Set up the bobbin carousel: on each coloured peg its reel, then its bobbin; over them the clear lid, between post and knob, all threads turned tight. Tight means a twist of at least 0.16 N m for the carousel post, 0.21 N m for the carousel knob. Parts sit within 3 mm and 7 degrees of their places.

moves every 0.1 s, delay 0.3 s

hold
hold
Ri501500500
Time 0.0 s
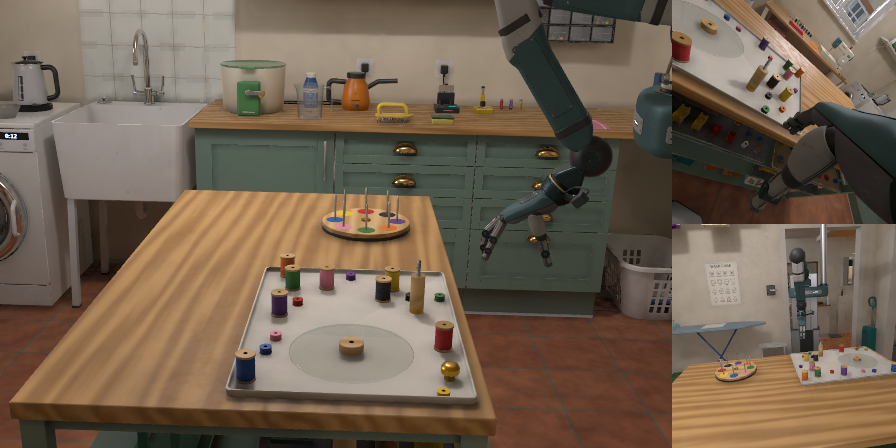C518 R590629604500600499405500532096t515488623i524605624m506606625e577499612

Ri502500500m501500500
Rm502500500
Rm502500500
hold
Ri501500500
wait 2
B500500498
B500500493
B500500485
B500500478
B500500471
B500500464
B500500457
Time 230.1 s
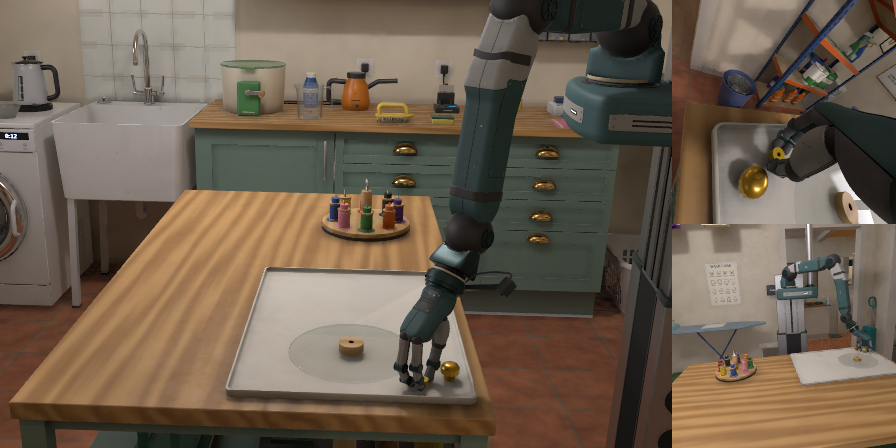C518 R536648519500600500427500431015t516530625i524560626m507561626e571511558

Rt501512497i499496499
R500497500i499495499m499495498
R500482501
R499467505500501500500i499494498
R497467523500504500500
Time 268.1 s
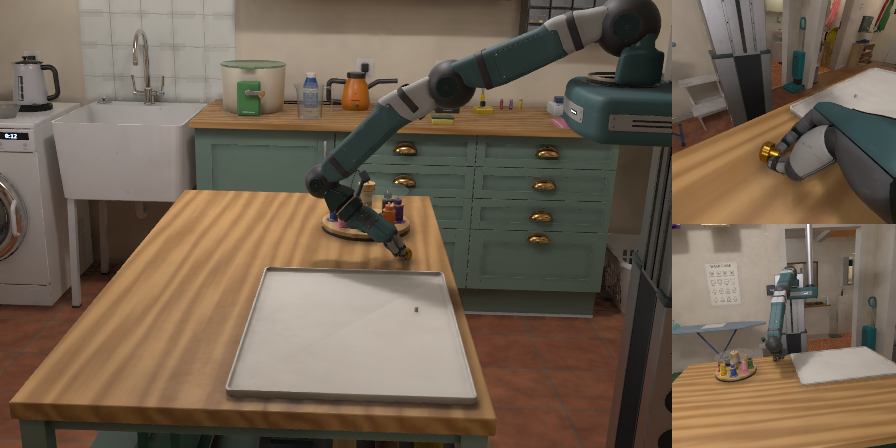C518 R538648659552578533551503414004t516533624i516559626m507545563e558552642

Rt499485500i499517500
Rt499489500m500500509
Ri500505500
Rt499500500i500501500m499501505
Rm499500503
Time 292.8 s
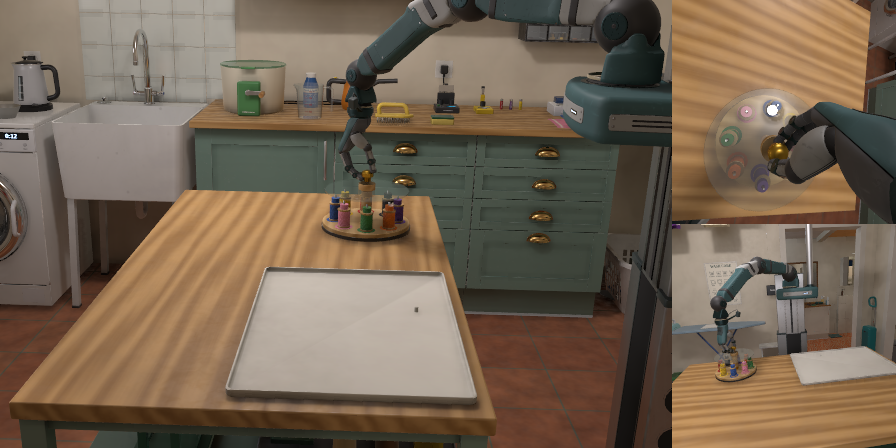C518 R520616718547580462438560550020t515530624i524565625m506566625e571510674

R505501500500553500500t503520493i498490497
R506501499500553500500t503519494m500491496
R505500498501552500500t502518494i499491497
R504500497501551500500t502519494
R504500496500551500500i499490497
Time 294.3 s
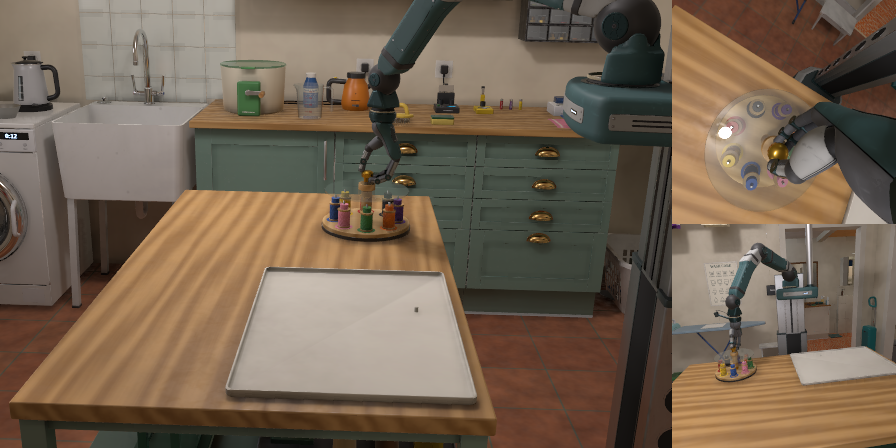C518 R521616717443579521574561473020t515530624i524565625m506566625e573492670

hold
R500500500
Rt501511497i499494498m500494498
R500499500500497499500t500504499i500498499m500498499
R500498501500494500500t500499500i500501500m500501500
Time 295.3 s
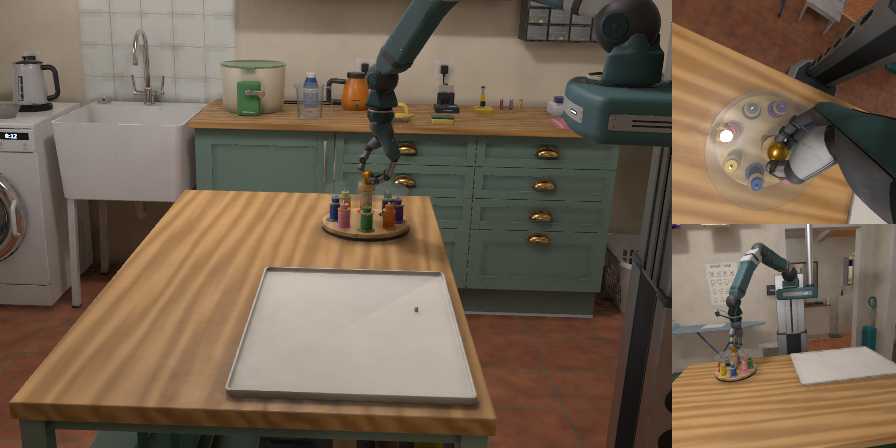C518 R521616717444580523574561470026t516528624i524570626m506569626e572492670

R500500505500449500500
R498500504500449500500i500498500m500498500
R498500504500449500500
R497500504500448500500
R496500503500447500500
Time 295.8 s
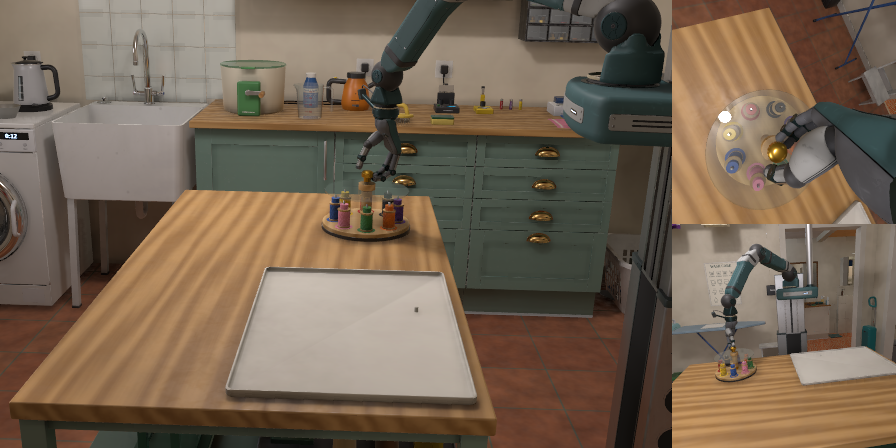C518 R521615717445580476573560533037t516522624i524574626m506573625e575493673

R495500502500447500500
R495500501500447500500
R495500500500445500500
R495500499500445500500
R495500498500445501500
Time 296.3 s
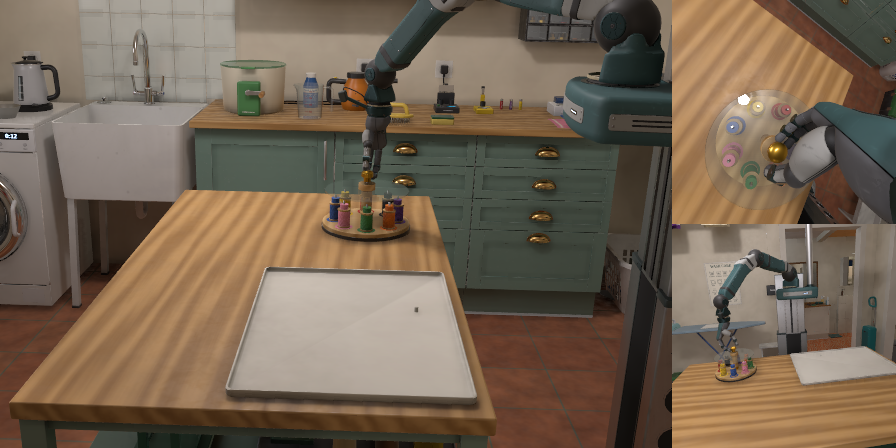C518 R521615718489580441515560578036t516522624i524572626m506572625e575500676

R495500497500444501500
R496500496500443500500
R497500496500443500500
R498500495500443500500
R499500495500444500500
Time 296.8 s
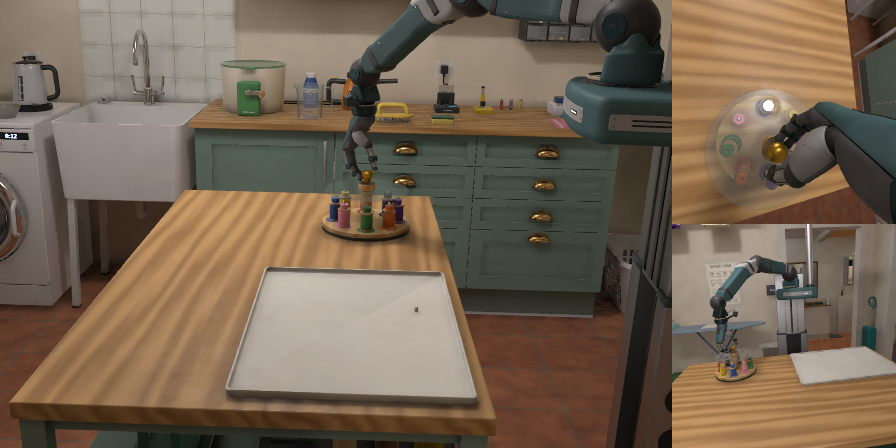C518 R520615718545580460440560553035t516522624i524572626m506572625e572508675

R500499494500444500500
R502500494500444500500
R503500495500444500500
R503500496500444500500
R504499497500445500500
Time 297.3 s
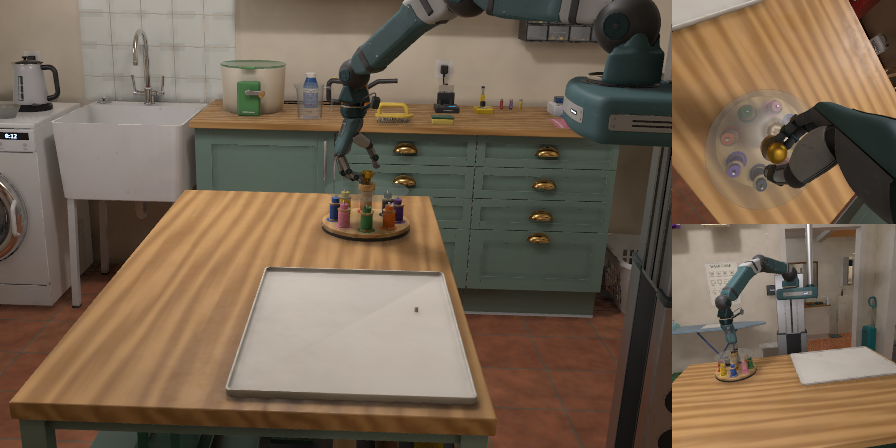C518 R520615717557580520424560474035t516522624i524572626m506572625e568508671

R505500497500446500500
R505499498500447500500
R505499499500447499500
R505501500500448499500
R505502501500450500500
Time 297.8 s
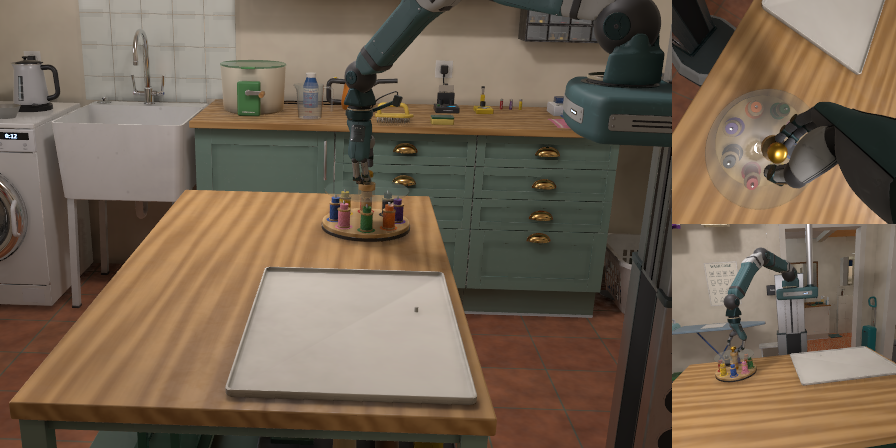C518 R520615717513580559482560422035t516522624i524572626m506572625e568499668

R503502502500462500500
R502501502500476500500
R501501500500489500500
hold
hold
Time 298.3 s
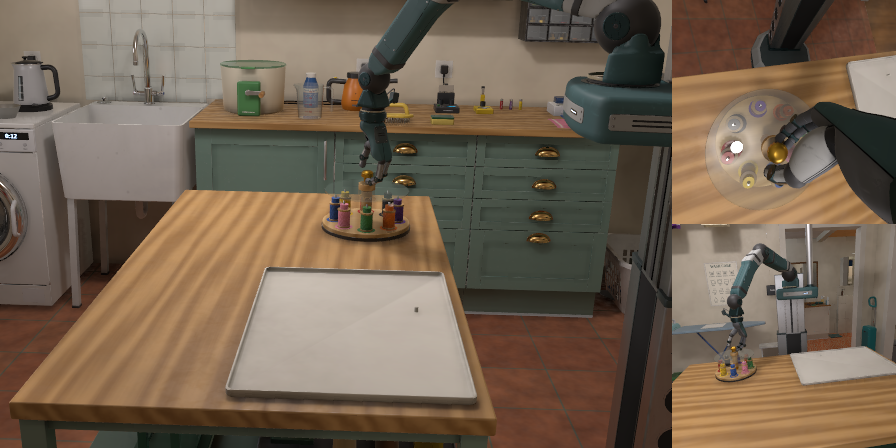C518 R521616717465580550545561435035t516522624i524572626m506572625e570493668

R500500500500500500500
hold
Rt500504500i500494500m500496500
hold
Ri500494500m500496500
R500500500500501500500t499504500i500499499m500496500
R499500500500502500500m500495500
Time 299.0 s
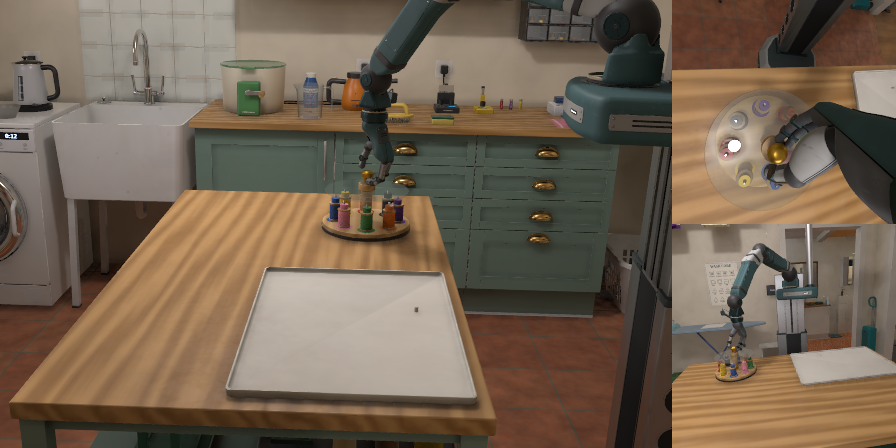C518 R521616717462580547549561438031t516523624i524569626m506570625e570493668

R499500500500504500500t500503500m500501500
R499499500500506500500t500504500m500501500
R499499500500511500500t501511497i499494499m500494497
R498500499500518500500t502523492i498487497m499486495
R497500498500531500500t504532486i497481494m499481492
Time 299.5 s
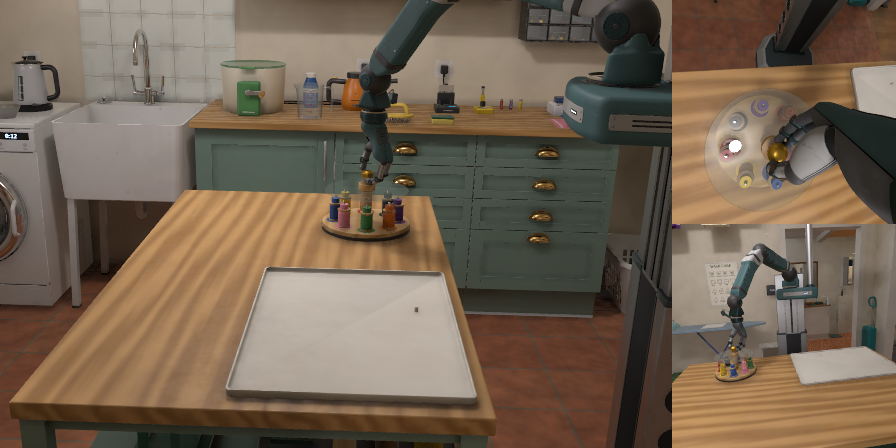C518 R521616717465580549546561435025t515528624i524568625m506568626e570493668

R496500498500544500500
R495499499499551500500i497482494m499482492
R495499500499553499500m499482493
R495500501499553500500t504529488i497483495m500483493
R495500502500553500500t504527489i498484495m500484493
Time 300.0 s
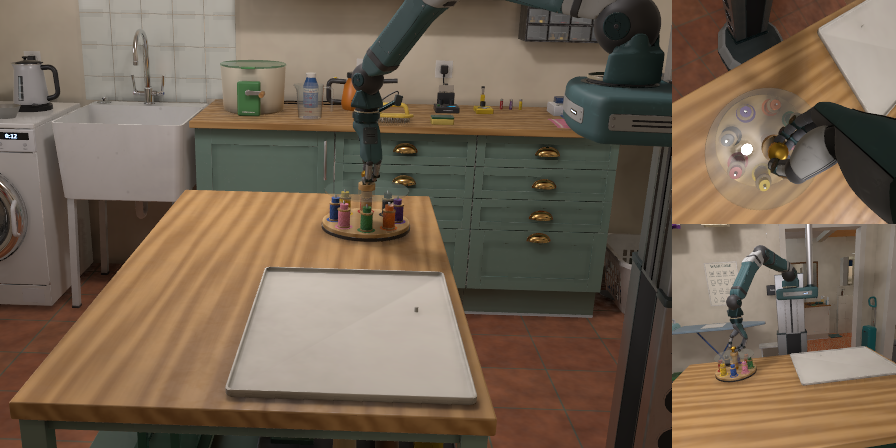C518 R520616717495580560505561421019t515532623i524566625m506566625e569496668

R496500503500554500500t503524491i498485496m500485494
R497500504500555500500t503522492i498487496m500487495
R497500504500556500500t502519493i498488496m500488495
R498500505500556500500t502517494i498489496m500489495
R500500505501556500500t502516495i498490497m500490496
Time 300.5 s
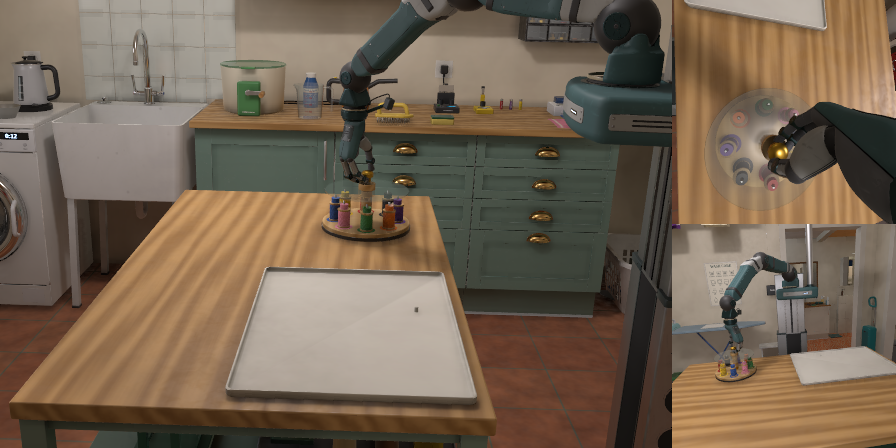C518 R520616717548580536437560452019t515531623i524566625m506566625e567505669

R501499505501557501500
R502499505501557501500t502519494i498489497m500489496
R503499504501556500500t503521493i499488497
R504499503500556500500t503522492i499487496m500487495
R505500502501556500500i498487496
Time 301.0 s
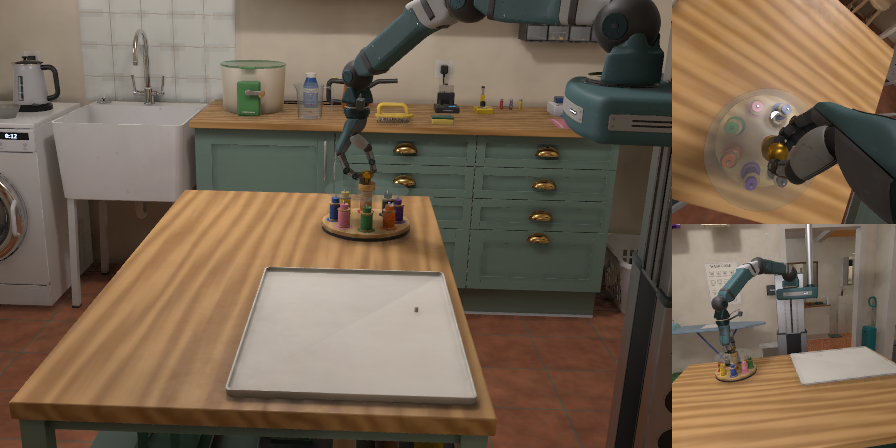C518 R520616718556580477426560531020t515530624i524566625m506566625e570511673

R505500501501556501500t503521493
R505499500501555501500
R505500499500554500500t502520493i498488496m499488495
R505500498500554500500
R504499497500553500500t502519494i498489497
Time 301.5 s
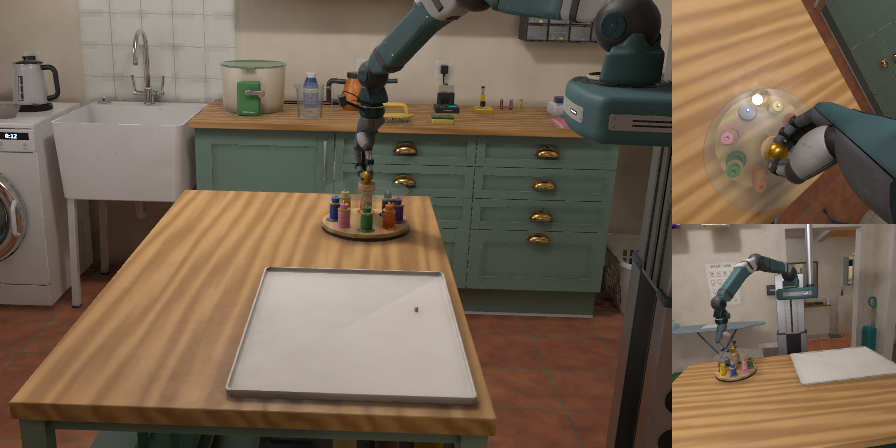C518 R521616718508580440489560579020t515531624i524566625m507566626e573505676

R504499497500552500500
R504500496500552500500
R503500495500551500500
R502499495500550500500
R501499495500550500500
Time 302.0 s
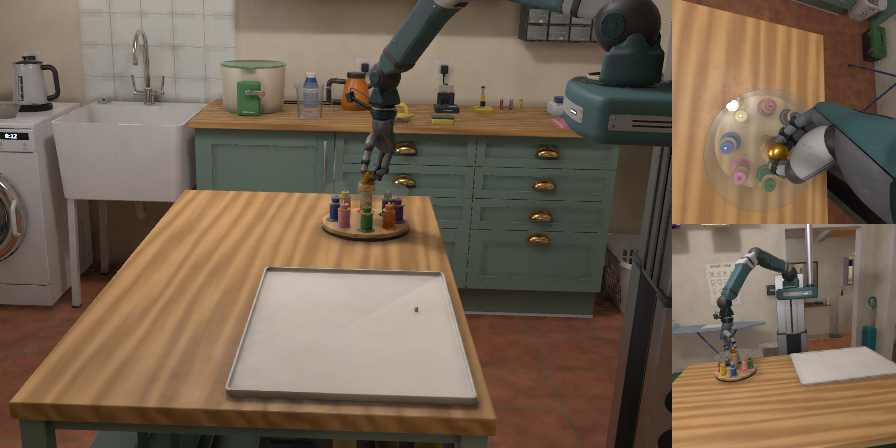C518 R521616717455580460560560553020t515531624i524566625m506566626e575497675

R500500495500550500500
R499500495499548500500
R499499496499537499500
R499499498499524499500
R499499499500511500500
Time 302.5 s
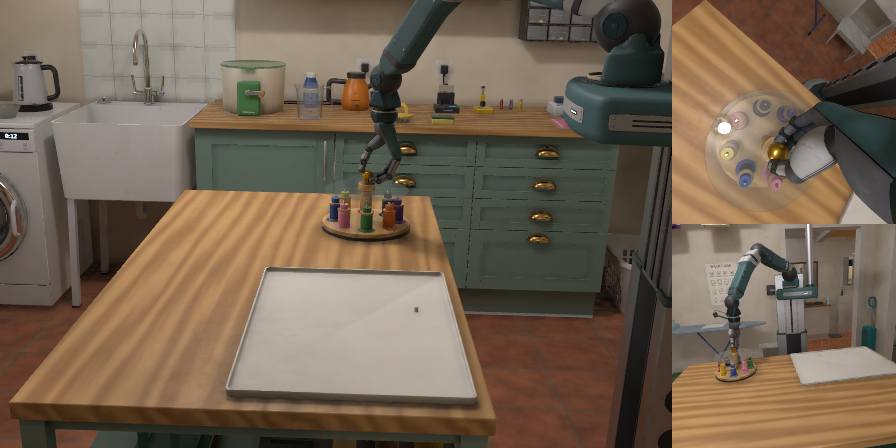C518 R521616717440579512578561485020t515531624i524566625m506566625e573492671

R500499499500504500500t502518494m500489495
hold
hold
hold
hold
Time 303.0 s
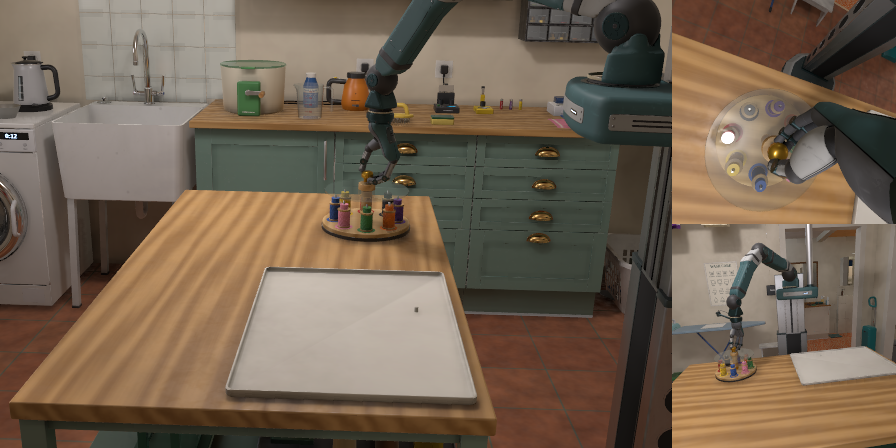C518 R521616717447579530569561461020t515531624i524566625m506566625e572492670

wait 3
R501498499500497499500t501510497i499494498m500494498
R501498500500494499500t500499500i500499500m500499500
R501497500500490499500t500498500i500502500m500502500
R501497501500484500500t500496500i500504500m500504500
R501497503500470500500t500493500i500505499m500505499
R502498504500457499500m500504499
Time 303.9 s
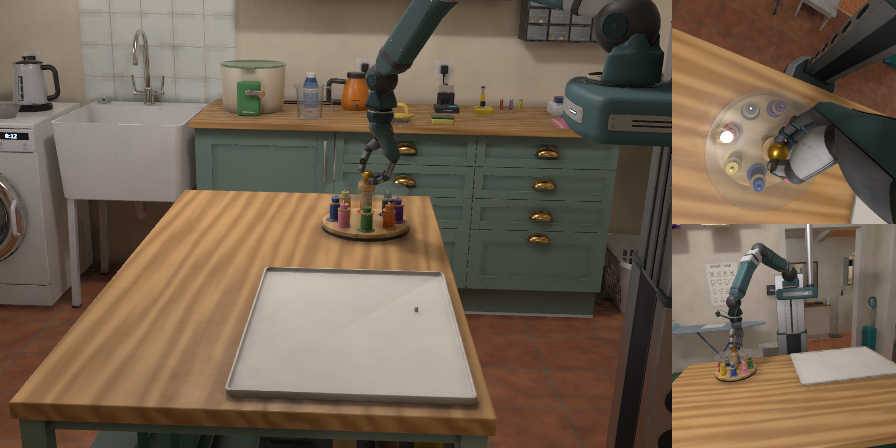C518 R521616717445580526572561465022t515530624i524568626m506567626e572492670

R501499505500451499500t500495501m500503499
R500500505500450500500
R499500504500449500500m500499500
R498500504500449500500i500498500
R497500504500448500500
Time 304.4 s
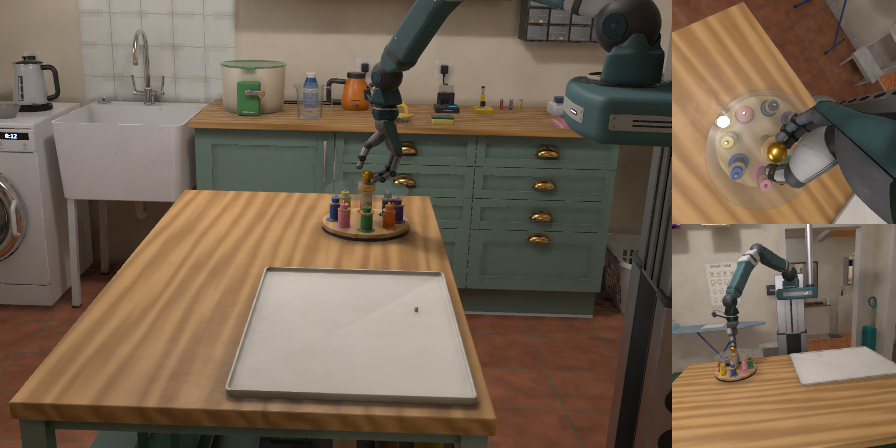C518 R521615717441580486578560518036t515522624i524573625m506573625e574492672

R496500503500448500500
R495500502500447500500
R495500501500446500500
R495500500500445501500i499498501
R495500499500445501500
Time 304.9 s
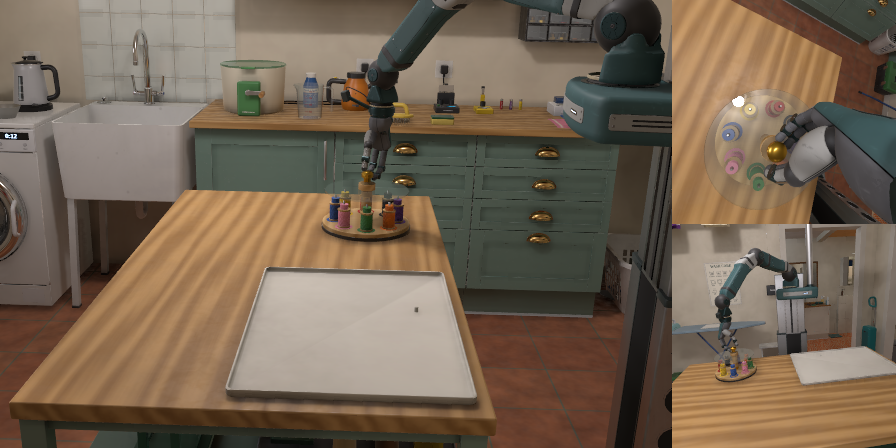C518 R521615718478580444530560574036t515522625i524573625m506572625e575498675

R494499498500445500500
R495500497500444500500
R496500496500443500500i500498499
R497500495500443500500
R498500494500443500500
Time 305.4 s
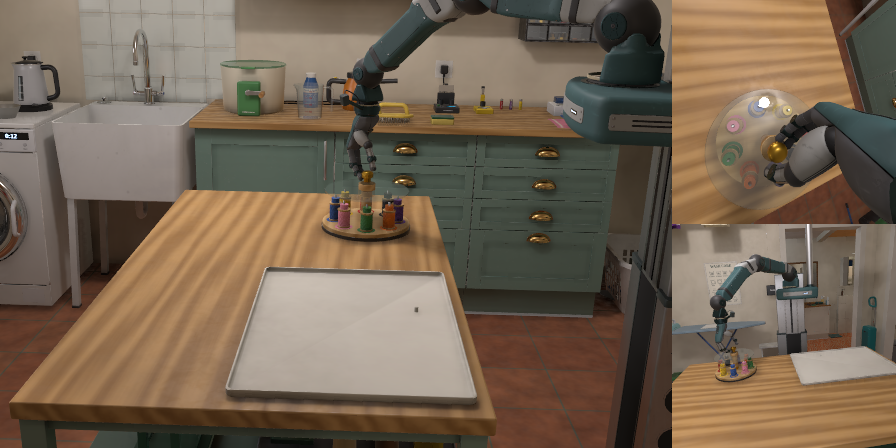C518 R520615718536580451453561564036t515522625i523572626m506572625e572507675

R500499494500443500500
R501499495500444500500
R502500495500444500500
R502500495500444500500
R503499495500445500500
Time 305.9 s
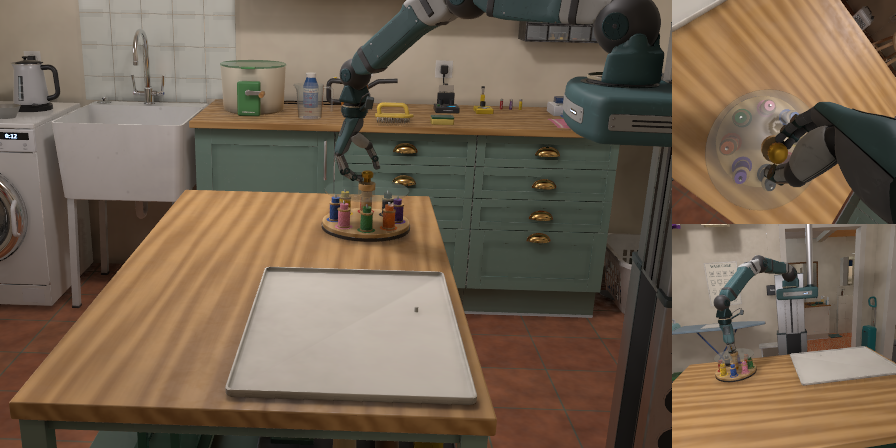C518 R520615717560580508421560490035t515522625i524572625m506572625e569509672

R504499497500445500500
R505500498500445500500
R505500498500447500500i501500500
R505499499500447500500
R505500500500448499500
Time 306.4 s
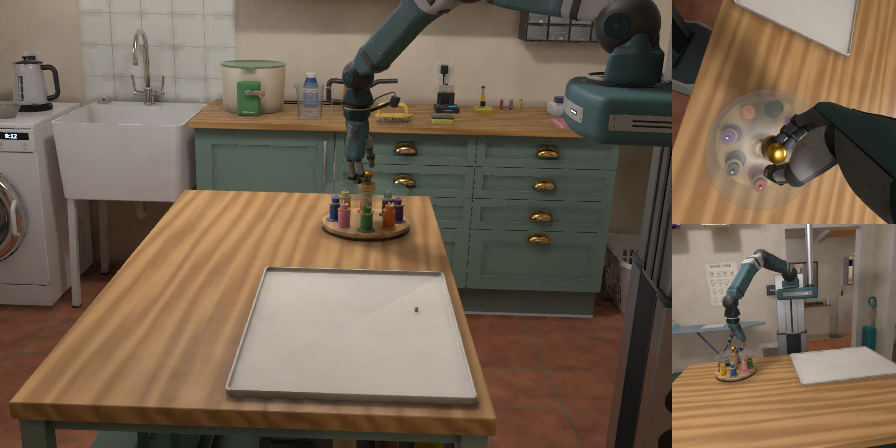C518 R520615717524580555467560427035t515522625i524572625m506572625e567501668

R505501502500451499500
R504502502500462500500i499500500
R502502501500476500500
R501502500500488500500
hold
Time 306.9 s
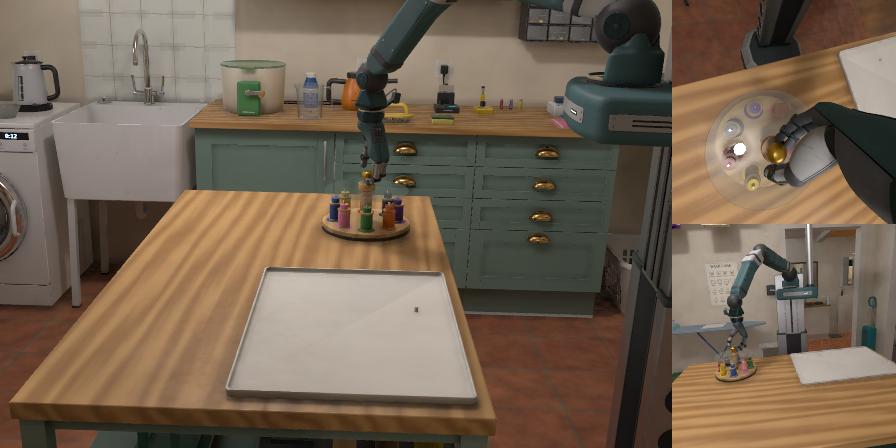C518 R521615717470580553539560431035t515522625i524572625m506572625e570494668

hold
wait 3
R499500500
hold
hold
hold
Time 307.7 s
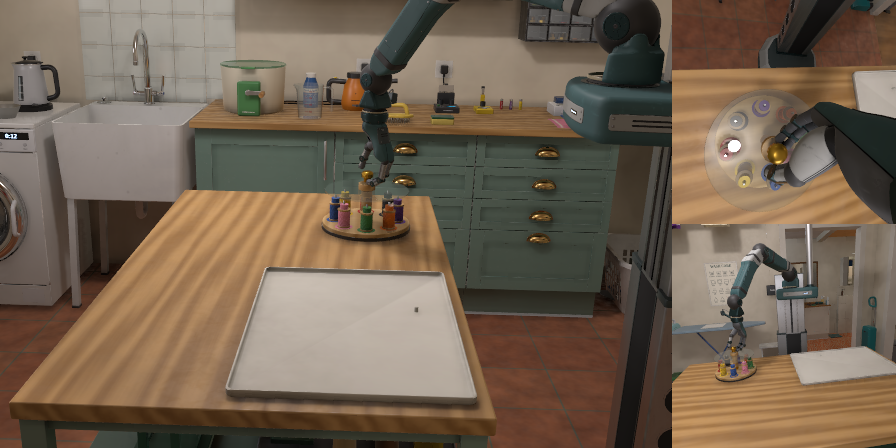C518 R521616717462580547550561438035t515522625i523572625m506572625e570493668

Rt500506500i500495500m500495500
R500500500500501500500
Ri500495500m500495500
R500500500500502500500t500505500i501500500m500495500
R500500500500504500500t500503499i500498499m500498499
R499500500500506500500t501516495i499491498m500493497
R499500500500511500500t503528489i498484495m499487494
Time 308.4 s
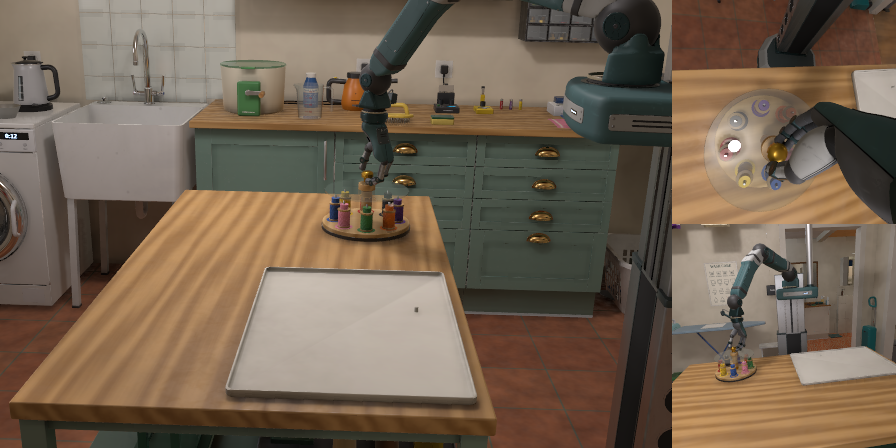C518 R521616717463580548549560437026t515527625i524568626m506568625e570493668

R498500499500518500500t504532486i498482494m499484493
R497500498500531500500m499483493
R496500498500544500500t505531486i497482494
R496500499499551500500t505530487
R495500500499552499500t505528489i497484495
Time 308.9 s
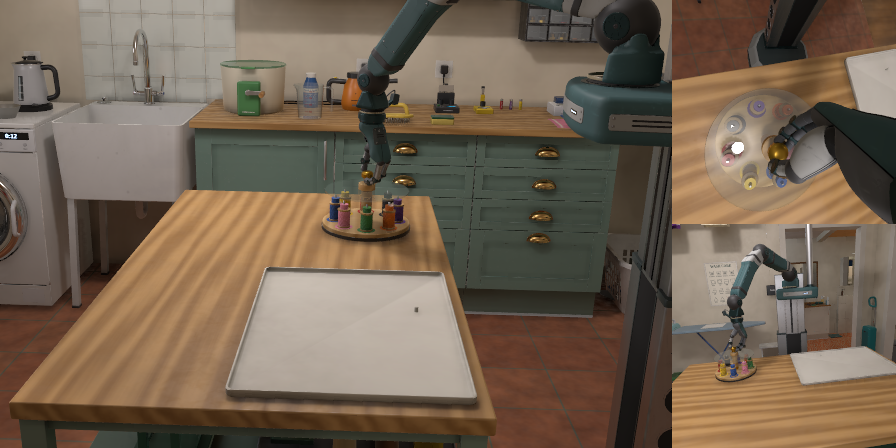C518 R520616717472580554537561429020t514531623i524566625m506566625e570494668

R495500501499553499500t504526490m500485494
R496500502500554500500t504524491i497486496m500487495
R496500503500555500500t504521492i497487496m500488495
R497500503500555500500t504519493i497488496m499489495
R498500504500555500500t503518494i498488497m500490496
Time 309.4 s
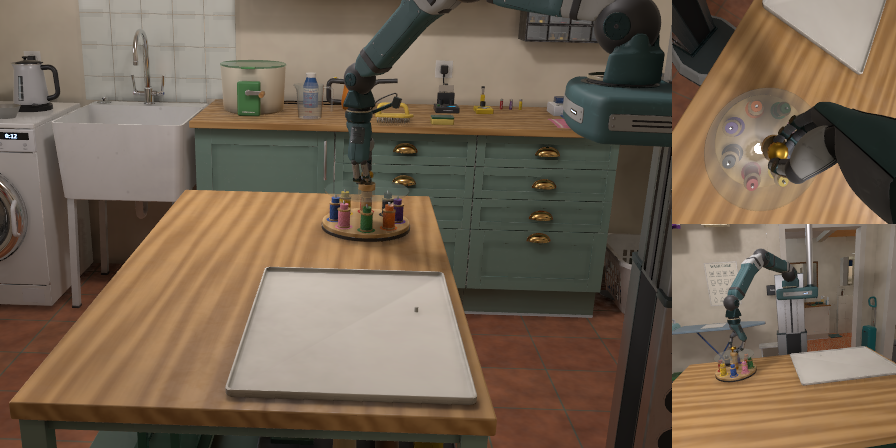C518 R520616717524580555468560427019t515532623i525566625m506566625e567502668

R499500505500556500500
R500500505501556500500t504521493i498487496m500488495
R501500505501557501500
R502499504501557501500
R503499504501556500500
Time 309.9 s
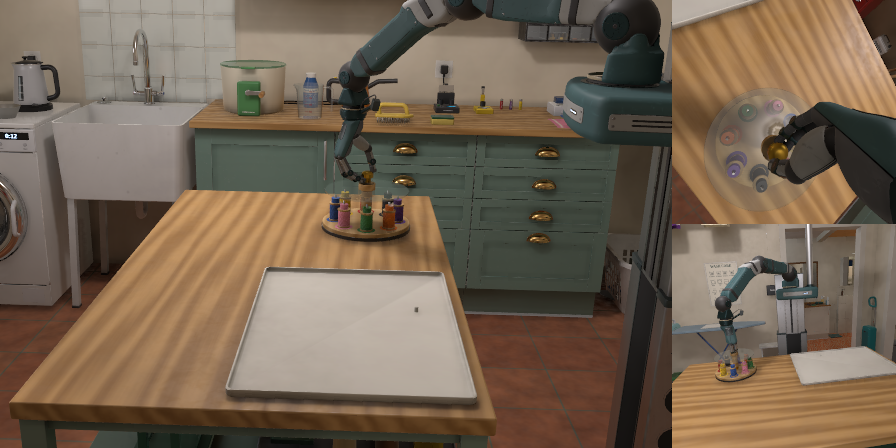C518 R520616718560580508421561489020t515531624i524566625m506566625e568510672

R504499503500556500500
R505499502501556501500
R505499501501556501500
R505499500501555501500
R505499499500554500500
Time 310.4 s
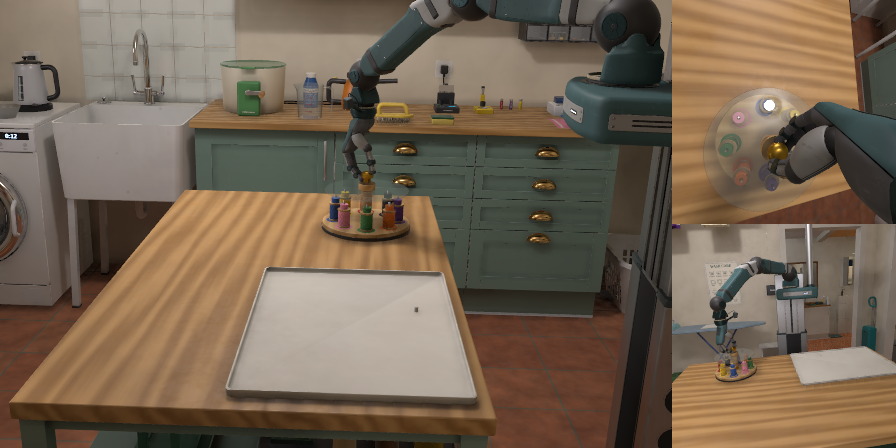C518 R521616718537579452452561563020t515531624i523566625m506566625e572509675

R505499498500553500500
R504499498501553500500
R504499497501553501500
R503499496500552500500
R502499496500551500500
